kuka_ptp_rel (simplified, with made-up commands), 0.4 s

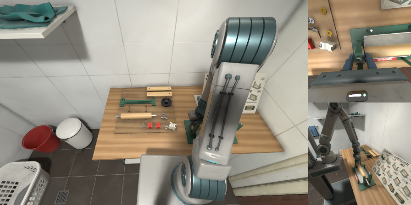R joints 4 26 -14 140 25 16 -42, 372 -91 888, 1 0 -100, 4 -100 0, 37. Torso joints 562. Base. Camera -1 152 1567, 62 1 -78, 2 -100 0

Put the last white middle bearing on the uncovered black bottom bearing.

PTP_REL {A1 -1.99, A2 -2.03, A3 -2.18, A4 0.15, A5 -1.40, A6 2.00, A7 1.36}
GRIP(41.6)
